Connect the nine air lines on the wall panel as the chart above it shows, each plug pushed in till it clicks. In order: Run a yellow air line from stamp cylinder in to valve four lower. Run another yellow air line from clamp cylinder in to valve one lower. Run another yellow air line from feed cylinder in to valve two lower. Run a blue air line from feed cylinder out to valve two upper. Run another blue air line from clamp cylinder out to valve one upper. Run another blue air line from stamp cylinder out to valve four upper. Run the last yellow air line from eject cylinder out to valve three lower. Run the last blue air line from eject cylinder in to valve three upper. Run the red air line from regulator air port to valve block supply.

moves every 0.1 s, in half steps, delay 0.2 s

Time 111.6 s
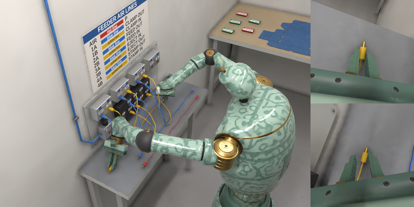C541 R505818633497576565599510493027e567747623 L435828503474577442409500541013e484754479

R502498501500504500503
hold
hold
hold
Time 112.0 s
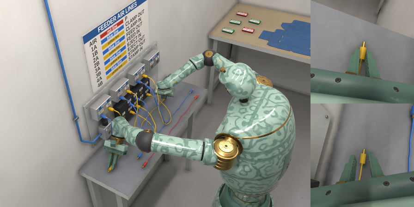C541 R506818633503576565598510483027e566747621 L435828503474577442409500541013e484754479

hold
R500502500500496496500
R500506500499492491500
R499514502497488486503
R498522504498486484500
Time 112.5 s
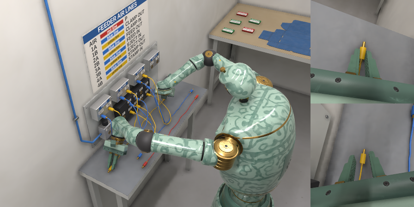C541 R505818633503576565598510484030e566747621 L435828503474577442409500541013e484754479

R498530506
R498532504
R499528502500500500500
R500522500
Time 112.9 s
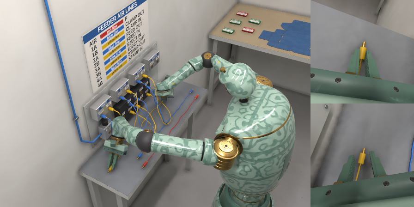C541 R505822634505577564600500492033e564749620 L435828503474577442409500541013e484754479

R501512498
hold
hold
R502500501501500498467
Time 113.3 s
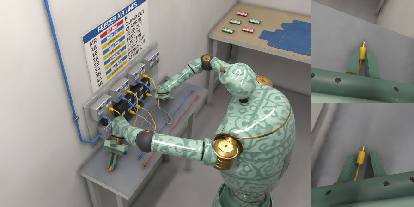C541 R505827635505577564600500492033e564753620 L435828503474577442409500541013e484754479

hold
R500500500500500500500
R501502503500500500507
hold
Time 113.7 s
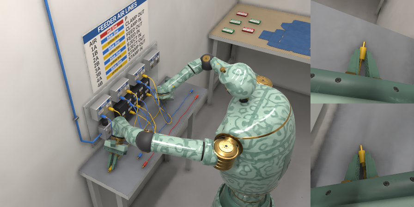C541 R505827634505576564600500492013e563752620 L435828503474577442409500541013e484754479

hold
hold
hold
R501498498500500500512
hold
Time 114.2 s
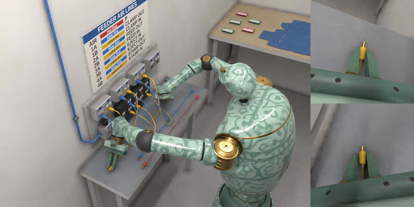C541 R505827635505577564600500493020e564753620 L435828503474577442409500541013e484754479

hold
hold
R500490500
R500474500
R501460498
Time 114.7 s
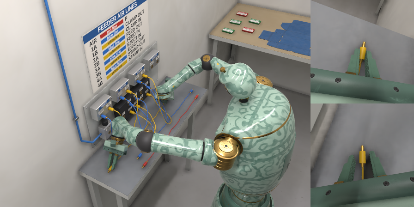C541 R505827634504577564600500493032e564753620 L435828503474577442409500541013e484754479

R502456494
R502466494
R502482496501502498500
hold
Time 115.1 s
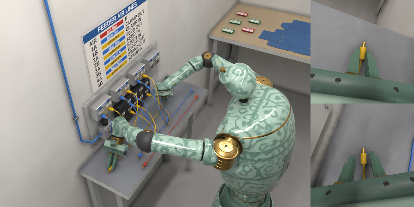C541 R505820634504577564600500493032e565748620 L435828503474577442409500541013e484754479

R500498500500500500500
hold
hold
hold
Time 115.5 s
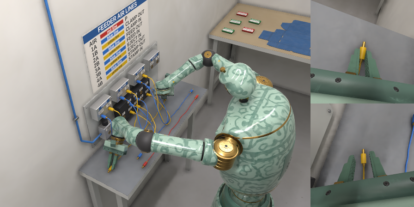C541 R505818634505576564600500492032e565746620 L435828503474577442409500541013e484754479

hold
R499514502500504500495
R498530504500508500492
R501534503500508500500
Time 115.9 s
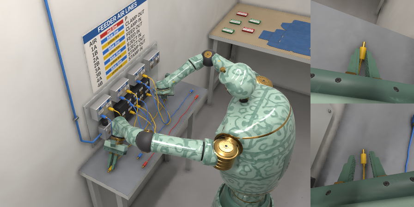C541 R505818634505576564600500492032e565746620 L435828503474577442409500541013e484754479

R501530503
R502526501
R500522500
R500510500
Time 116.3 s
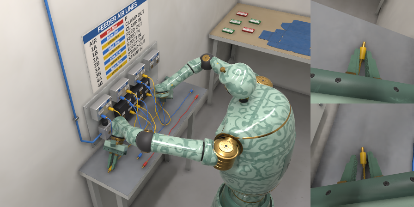C541 R505825635508577564599500487024e563751619 L435828503474577442409500541013e484754479

hold
hold
R500500500500502500476
hold
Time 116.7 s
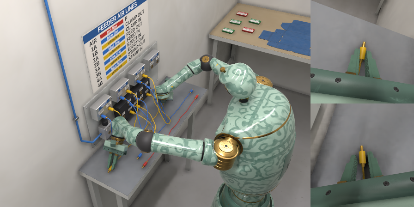C541 R505827635508577564599500488024e563753619 L435828503474577442409500541013e484754479

hold
hold
hold
hold
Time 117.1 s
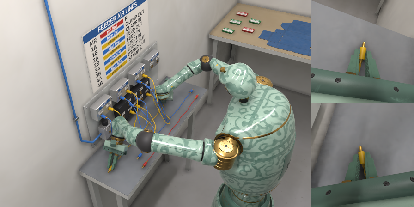C541 R505827635508577564599500487013e562753618 L435828503474577442409500541013e484754479

R507480494501498498500 L508476497500502500500
R516458487 L520454493500504500500
R542446472500494500500 L543442479500508500500
R568452456500492500500 L566444465500512500500
R586468444500492500500e544458531 L581462455500514500500
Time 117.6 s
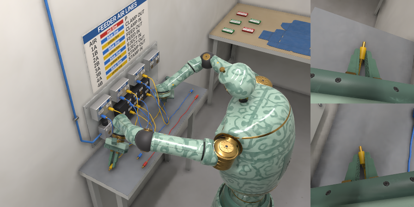C541 R507822633507576564599500489013e564749619 L438822502472577442410500544013e484749476

R593484441498492499500 L587482451498514499500
R596492440499492497500 L588492449499512497500
R598492441501492498500 L590492450499512497500
R596488440501490498500 L590490450500514500500
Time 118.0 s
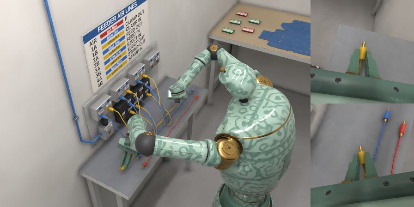C541 R525816621502577564600501496013e572740625 L455816493465577446415499553013e485738461

R590482444498488499500 L583484456501516498500
R559462466493484497500e534472516 L556462484502524494500
R522438489489480495500e557464523 L526438515504532491500
R499426508487478495500 L509424536507536488500e523464470
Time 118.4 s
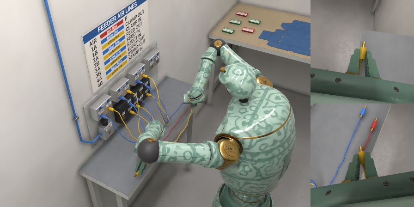C541 R544813609496577564600500506013e577734627 L472813484460578451422500563013e488734449

R488424513486476497500 L500420543507536488500
R484422513486474497500 L496422542509536489500
R483420515486474497500 L497422544509536489500
R486422514486476497500 L498422547509536489500
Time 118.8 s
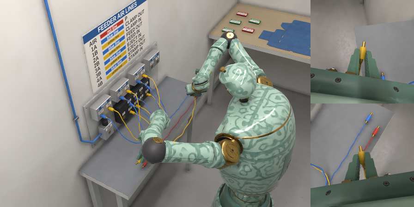C541 R543797610488583554597499523013e591727632 L474797491456583466442502581013e492726442

R483424515488476497500 L500422552508536490500
R478430517492476499500 L507430568505538493500
R475440520496476500500 L513440583504538495500
R472456521499478502500 L523456598504532500500
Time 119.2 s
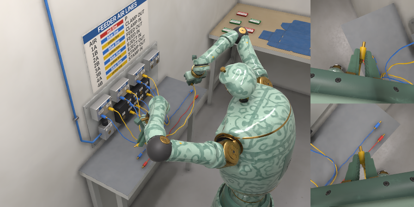C541 R540781614481588543591499541013e605721635 L473780502456588483466500594013e497720439

R470468520503480503500 L528470606503528503500
R468474519505480504500 L529480609501528507500
R470478520505482504500 L530484612501526507500
R470478520506482507500 L531484610502526505500
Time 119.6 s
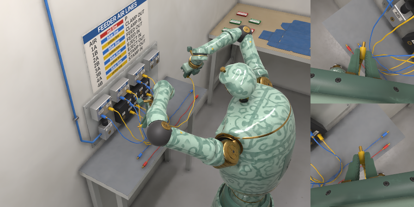C541 R534772618474588540584500555013e609720635 L478772524453588495489500599013e497714451

R470478520506482507500 L531484610502526505500
R469478518507482505500 L531482610503526508500
R469478518505484504500 L533482611501526507500
R469478518504482506500 L533482611501526507500
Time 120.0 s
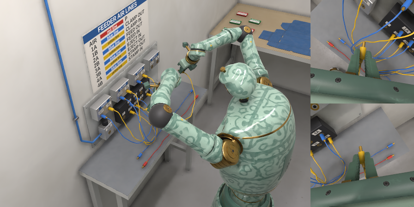C541 R527767622465585539575501566013e610720635 L485768547450586505508499600013e499711471

R470478520506482507500 L532484612502524505500
R470480520507482505500 L530486612504526506500
R467480517507482505500 L526494610503526508500
R461484510504484506500 L511522600503524508500
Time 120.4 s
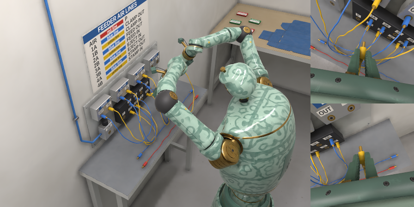C541 R520762627457582537566500575013e610721635 L492765572448584515527499596013e504710490

R458492507504486506500 L495556586505522509500
R458502502504488506500 L476582559505516509500
R460506497504492506500 L463598537505512509500e472570525
R462508493503494503500 L459604526505510509500
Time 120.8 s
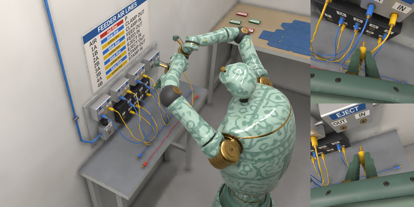C541 R512760629450579535557500582013e607722635 L493772592447581525543500590013e509716505

R461508495503494503500 L460606525504508506500
R462512497501494503500 L463596526504506506500
R464518503501496503500 L468588526502506505500
R465522505 L475568524
